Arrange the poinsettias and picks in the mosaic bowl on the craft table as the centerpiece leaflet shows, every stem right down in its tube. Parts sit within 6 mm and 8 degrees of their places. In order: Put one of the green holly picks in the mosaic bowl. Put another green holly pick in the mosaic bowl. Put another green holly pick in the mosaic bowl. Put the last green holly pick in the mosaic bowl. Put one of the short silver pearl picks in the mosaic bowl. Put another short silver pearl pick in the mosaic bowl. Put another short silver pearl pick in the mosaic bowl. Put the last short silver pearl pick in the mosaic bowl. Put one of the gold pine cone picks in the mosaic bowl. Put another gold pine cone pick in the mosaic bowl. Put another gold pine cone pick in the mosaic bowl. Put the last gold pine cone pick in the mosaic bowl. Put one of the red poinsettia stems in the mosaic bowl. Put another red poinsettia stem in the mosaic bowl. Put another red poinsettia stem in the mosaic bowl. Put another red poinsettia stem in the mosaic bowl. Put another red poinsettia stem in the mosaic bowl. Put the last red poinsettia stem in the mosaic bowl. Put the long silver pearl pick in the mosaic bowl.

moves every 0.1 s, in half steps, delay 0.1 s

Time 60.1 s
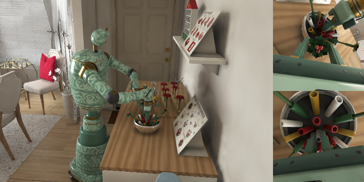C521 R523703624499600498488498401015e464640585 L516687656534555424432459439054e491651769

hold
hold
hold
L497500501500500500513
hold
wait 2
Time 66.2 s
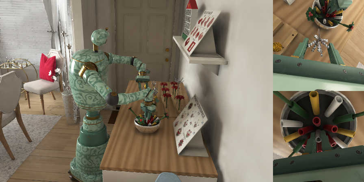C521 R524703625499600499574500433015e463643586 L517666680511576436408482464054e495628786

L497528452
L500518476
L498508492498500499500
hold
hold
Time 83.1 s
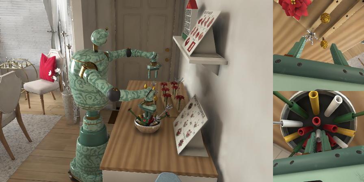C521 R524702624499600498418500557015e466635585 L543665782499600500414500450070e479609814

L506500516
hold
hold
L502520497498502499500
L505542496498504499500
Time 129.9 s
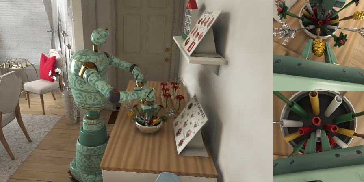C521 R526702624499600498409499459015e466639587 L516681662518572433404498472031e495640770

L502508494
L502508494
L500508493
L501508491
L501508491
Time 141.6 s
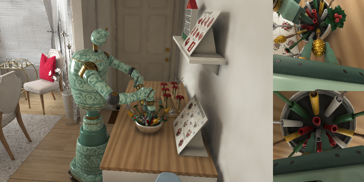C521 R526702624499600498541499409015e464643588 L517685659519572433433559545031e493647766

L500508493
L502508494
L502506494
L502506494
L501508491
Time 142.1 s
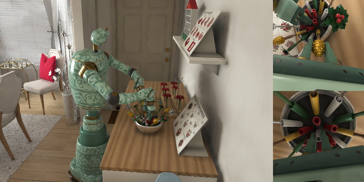C521 R526702624500600498541499409015e464643588 L517687657518572433433559545031e492648764

L501508491
L502506494
R500488500500504500500 L499500502
hold
R499488502500502500500
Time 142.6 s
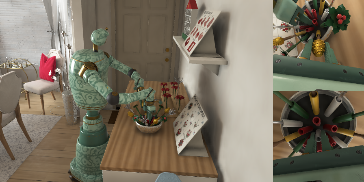C521 R526702624499600498540499409015e464643588 L518688656518572433433559545031e492649763

hold
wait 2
L498498499500500500514
hold
hold
L498500503
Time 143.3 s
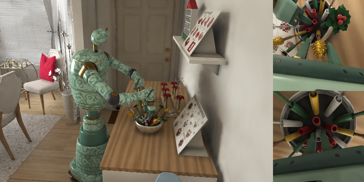C521 R526702624499600498540499408015e464643588 L518688656518572433433559545045e492649763

hold
hold
L498494503
L492478519
L487460537500498500505
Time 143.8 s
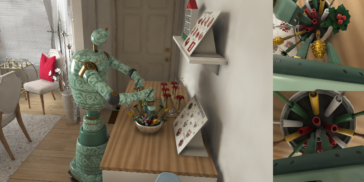C521 R526702624499600498540499408015e464643588 L518687657518572433433559545045e492648765

L473446554501496506500
L457438563504492515519
L434440568508480530500
R499486502 L415446575514470543515
R493478507 L418444584515466545500
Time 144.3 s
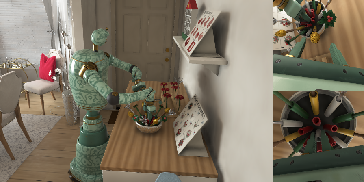C521 R526702624499600498540499408015e464643588 L507673672515577438421547539080e494638779

R484468516 L434436593514466539509
R465470537 L456426599511470530500
R449478557 L479420602508474520506
R439486567 L499416604506478512500
R446488560 L515414602504480505503
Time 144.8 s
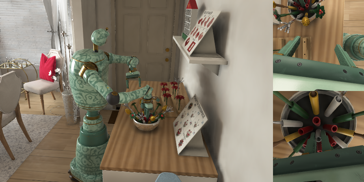C521 R519700633500600498539498408015e463642587 L496655697509586449404521517096e490619798

R462496542 L528414597502484501500
R481504521 L536416595499488497500
R493508507 L542420590497490493500
R497520501500498500510 L544424584498492492500
R496516499 L537440567498494492500
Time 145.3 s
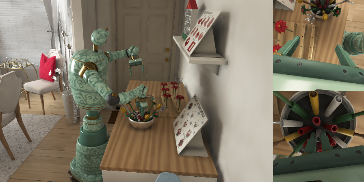C521 R513702640500600499540499408016e463645588 L505634721518585450403523505099e476608816

R496512499499498502500 L530458545497496493500
L519478522
R496508499 L507490507501498498500
R496492499
R494474498
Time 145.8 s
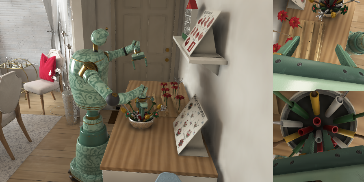C521 R513703640500600498541499409024e463644588 L510626730522584450404527502099e472607819

R496452499
R496440499500502500500
R497420501500506500500
R494404498501512503500
R482396490501520503500
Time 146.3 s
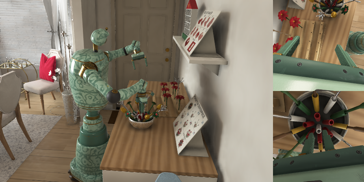C521 R512687640500600499538499408025e466634585 L510626729522584450404527502099e472607819

R468402480500530500500
R446426465500538500500
R434452455501544503500
R441478459501538503500
R456494469501528503500
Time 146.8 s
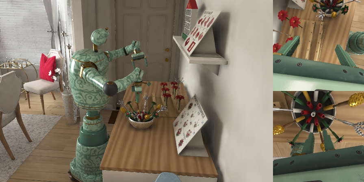C521 R501667632501600499508499400025e457620574 L510626729522584450404527502099e472607819

R474500485501514503500
hold
hold
hold
B499499496
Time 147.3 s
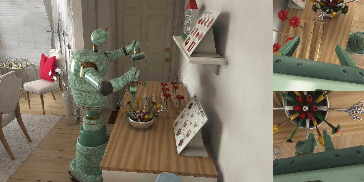C521 R496667630500600499499499400025e454619572 L510626729522584450404527502099e472606819

B495497483
B489495466
B484493451
B480492440
B478491434
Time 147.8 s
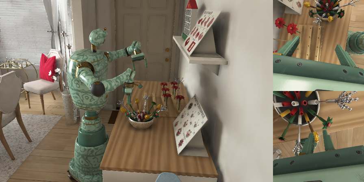C521 R483667618499600499488499401025e430619564 L508626716517584448405527513099e481606806

B479491435
B481492442
B485494454
B490496470
B496498486
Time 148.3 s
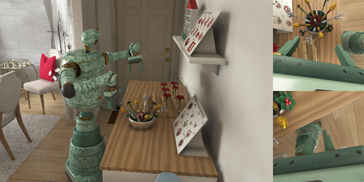C521 R454667601500600500468500405025e395619559 L498626692506584446409527532099e491606788

B499498485
B499496472
B497494455
B496492443
L496498499 B495491435
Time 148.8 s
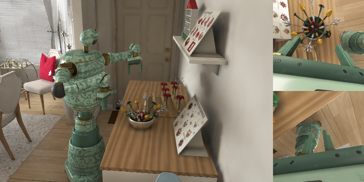C521 R442667593499600500458499409025e376619558 L496626679500584445413527542099e499606773

B495491434
B496492438
B497494450
B498495466
B499497484
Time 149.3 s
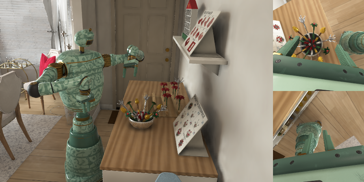C521 R415667581499600500440500420025e346620561 L486626653488584447424527559099e509606747

hold
hold
hold
R498500499
hold
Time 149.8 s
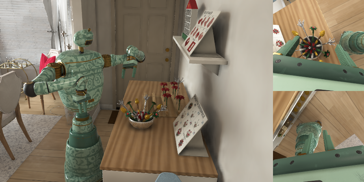C521 R413667581499600500439499421025e344619561 L485626652487584447425527560099e509606746

hold
hold
L512506521504496501500
L527514545510490500500
L545524572514484500500
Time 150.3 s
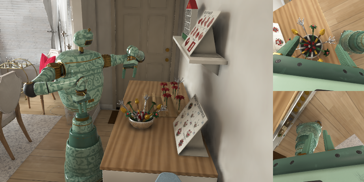C521 R413667581499600500439499421025e344620561 L488628656489586449423525558099e508607750

L555530589519478501500
L563532599520474502500
L565532603522474500500
L565534603519472501500
L565536603517470500500
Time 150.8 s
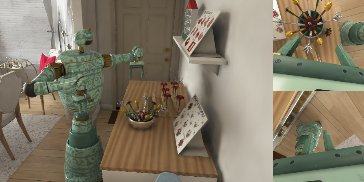C521 R413667581499600500439499421025e344620561 L504636681498593462411516543099e499609769

L567536607517468500500
L567532604514468500500
L567532604512466501500
L567534604512466501500
L564534605510466500500
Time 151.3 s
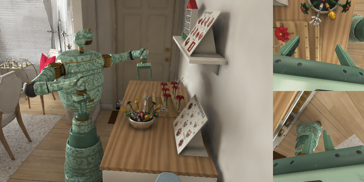C521 R413667581499600500439499421025e344620561 L521645708507596474402511517099e487609785

L564532605508464498500e461506536
L567532604506462499500
L565532603503462499500
L565532603500462500500
L565530603500460500500
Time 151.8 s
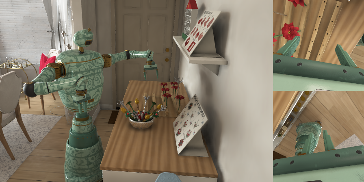C521 R413667581499600500439499421025e344620561 L539654735513597480402510484099e477610792

L563530602497460501500
L563532602497460501500
L563532602494458501500e503510499
L563532599492458502500
L561528595492460502500
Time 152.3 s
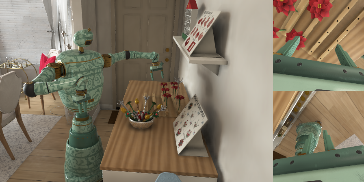C521 R413667581499600500439499421025e344619561 L555662761518597481414506449099e477611792

L555526589492462502500
L544520569492468502500
L532514549494476501500
L517506524
hold
